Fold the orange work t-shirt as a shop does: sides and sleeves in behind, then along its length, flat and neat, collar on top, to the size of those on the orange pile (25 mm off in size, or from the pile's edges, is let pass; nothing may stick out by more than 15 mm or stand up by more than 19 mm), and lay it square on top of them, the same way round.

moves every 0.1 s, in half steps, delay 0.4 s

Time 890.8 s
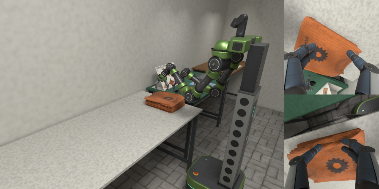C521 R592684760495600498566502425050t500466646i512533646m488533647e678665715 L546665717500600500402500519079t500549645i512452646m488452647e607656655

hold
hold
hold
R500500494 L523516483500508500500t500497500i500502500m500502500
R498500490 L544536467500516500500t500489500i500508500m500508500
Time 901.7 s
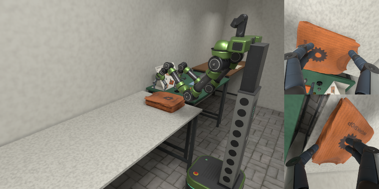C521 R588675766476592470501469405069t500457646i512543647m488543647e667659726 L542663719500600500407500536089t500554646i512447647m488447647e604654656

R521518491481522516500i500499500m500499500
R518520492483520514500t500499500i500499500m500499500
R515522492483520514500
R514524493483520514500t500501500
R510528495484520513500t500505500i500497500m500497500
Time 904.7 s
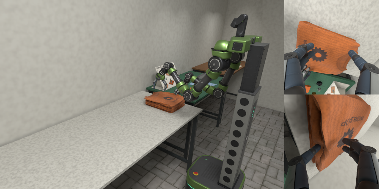C521 R589691756437567460478436426056t500463646i512536647m488536647e687667715 L542663719500600500407500536089t500554646i512447647m488447647e604654656

R509500508498498499500
R517500517
R522502524
R520502525
R517502520
R514500512
R520500496
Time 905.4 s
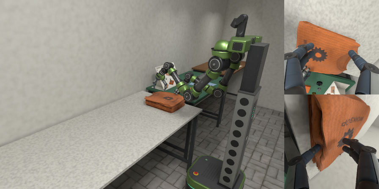C521 R590691757438567459479436427056t500463646i512536647m488536647e687667716 L542663719500600500407500536089t500554646i512447647m488447647e604654656

R530500481
R538500472
R539498470
R525498474
R508498478
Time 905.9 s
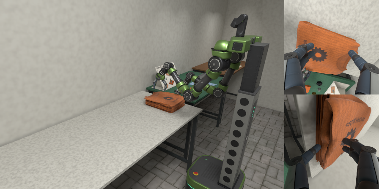C521 R594692760438567459479436427056t500463646i512536647m488536647e688667717 L542663719500600500407500536089t500554646i512447647m488447647e604654656

R494498479
R486496477
R486496477
R489496480
hold
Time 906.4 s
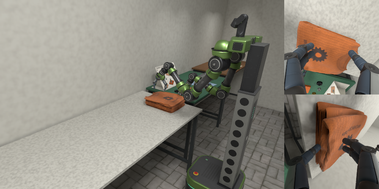C521 R599692755438567459478436427056t500463646i512536647m488536647e694669712 L542663719500600500407500536089t500554646i512447647m488447647e604654656

hold
R508498507
R514500517
R520500525
R518500528
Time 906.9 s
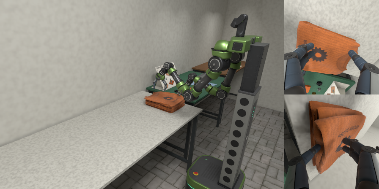C521 R597691751438567459478436426056t500463646i512536647m488536647e694669711 L542663719500600500407500536089t500554646i512447647m488447647e604654656

R501500527
R479500530
R456500536
R439500543
R441498541
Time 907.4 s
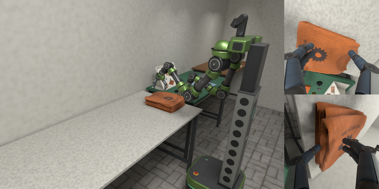C521 R599691755438567459479436427056t500463646i512536647m488536647e694669712 L542663719500600500407500536089t500554646i512447647m488447647e604654656

R450498533
R466498515
R479498497
R483496483
R484496476
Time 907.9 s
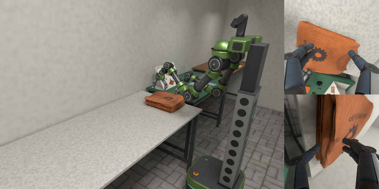C521 R589692764438567459479435427056t500463646i512536647m488536647e684666720 L542663719500600500407500536089t500554646i512447647m488447647e604654656

R486496477
R489496480
R493498486
R498498493
R501498498
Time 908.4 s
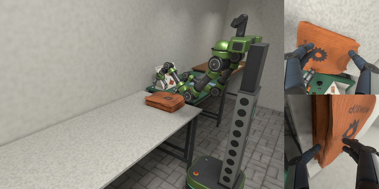C521 R584691762438567459479436427056t500463646i512536647m488536647e681665721 L542663719500600500407500536089t500554646i512447647m488447647e604654656

R505498504
R509498511
R513498516
R519498521
R520498525
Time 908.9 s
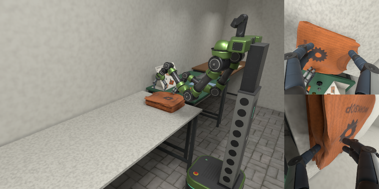C521 R583691761438567459478436427056t500463646i512536647m488536647e681665720 L542663719500600500407500536089t500554646i512447647m488447647e604654656

R517500520
hold
hold
hold
hold
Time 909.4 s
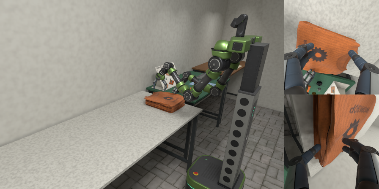C521 R586691765438567459479436427056t500463646i512536647m488536647e682665722 L542663719500600500407500536089t500554646i512447647m488447647e604654656

hold
hold
R500496497
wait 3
R502472494
R505446491499500502500
R505430488
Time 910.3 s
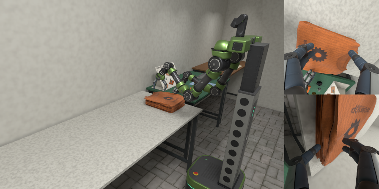C521 R587691766438567459479436427056t500463646i512536647m488536647e682665722 L542663719500600500407500536089t500554646i512447647m488447647e604654656

R505432485500500503500
R503440484
R500448482
R497456482502500501500
R496460478503500503500
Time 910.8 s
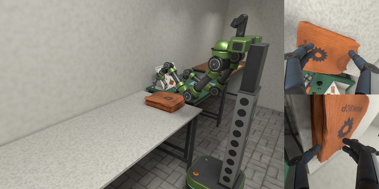C521 R587683765437567459479435427056t500463646i512536647m488536647e681665722 L542663719500600500407500536089t500554646i512447647m488447647e604654656

R494464476
R492470472502500504500
R491476471
R491484471
R491490479502500501500
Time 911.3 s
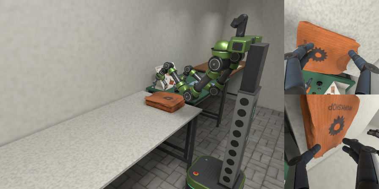C521 R587673761436566460480436426056t500463646i512536647m488536647e679664723 L542663719500600500407500536089t500554646i512447647m488447647e604654656

hold
hold
hold
hold
R526510507492496501500t500503500i500498500m500498500
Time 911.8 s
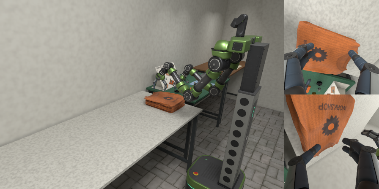C521 R585669756435566461480436425056t500463646i512536647m488536647e679664721 L542663719500600500407500536089t500554646i512447647m488447647e604654656

R551520515482494500500t500509498i500493499m500494499
R567530524474492499500t500502500i500498500m500498500
R567532524473492501500t500511498i500491499m500491499
R560534520473492501500t500501501i500498501m500498501
R549534516473492501500t500506499i500495499m500495499
R538536511472492499500t500514496i500488497m500489497
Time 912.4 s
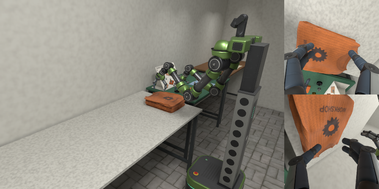C521 R588670757436564458482433428050t500466645i512534647m488534646e680665721 L542663719500600500407500536089t500554646i512447647m488447647e604654656

R525538508473492501500t500502500i500498500m500498500
R515540505482496500500t500505500i500495500m500496500
R507540501t500494503i500503502m500503502
R503542497
R501544496t500497501i500502501m500501501
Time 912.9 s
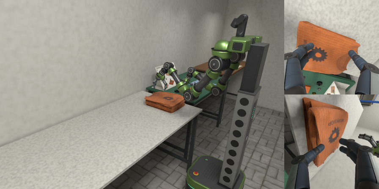C521 R599678761439554442486420442032t500476644i512525645m488526645e686666723 L542663719500600500407500536089t500554646i512447647m488447647e604654656

R500546494t500499500
R498544493
R492532488
R489516482501500498500i500499500m500499500
R486502480
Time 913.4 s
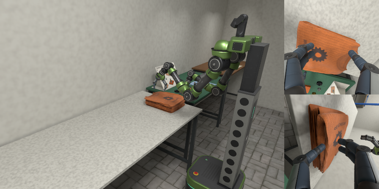C521 R601686761440548436487416448033t500475646i512524647m488525646e687666723 L542663719500600500407500536089t500554646i512447647m488447647e604654656

R487498478503500497500t500503500i500497500m500497500
R492498485509502492500t500506499i500495499m500496499
R495502490518504489500t500503500i500497500m500497500
R497504495524508484500t500505499i500496499m500496499
R498504496527508481500t500513495i500489497m500489497
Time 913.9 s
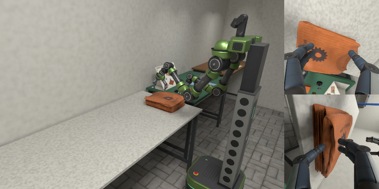C521 R599693759440549437486416448032t500475645i512524647m488524647e687666722 L542663719500600500407500536089t500554646i512447647m488447647e604654656

R498504496528508480500t500502500i500499500m500499500
R498502496530508478500t500510497i500492498m500492498
R497502495531508479500t500518491i500484494m500485494
R497502495531508479500t500527485i500477490m500477490
R498502496530508478500t500520489m500482493
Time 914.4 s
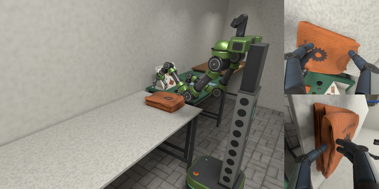C521 R598694757443561445477424439017t500483644i512517646m488518645e687667719 L542663719500600500407500536089t500554646i512447647m488447647e604654656

R498502496528508480500t500517491i500484493m500485494
R498500499520506486500t500515493i500486494m500488495
R501500498510504495500t500512495i500489496m500490496
R502500501493498505500t500508497i500492498m500494498
R504500501481494513500t500506498i500493498m500495499
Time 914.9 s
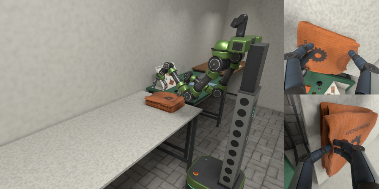C521 R597695757451579464463444426001t500492641i512510644m488510643e685667716 L542663719500600500407500536089t500554646i512447647m488447647e604654656

R503498503473492519500t500503500i500496499m500497500
R504496501472492520500t500495502i500503501m500504501
R504496501470492522500t500489503i500507502m500508502
R504494501470492522500t500489503i500508502m500508502
R504492501470492522500t500490502i500509501m500508501
